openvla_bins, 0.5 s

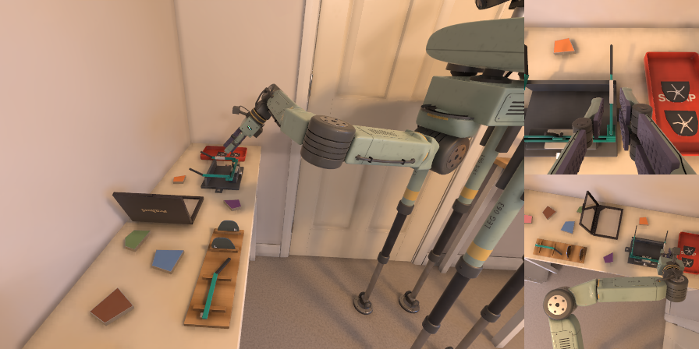R -122 -103 892, -67 63 38, 4 -48 87, 19. Base. Camera 440, 3 -87 -48

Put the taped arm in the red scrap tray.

122 144 137 128 127 128 40 128 128 128
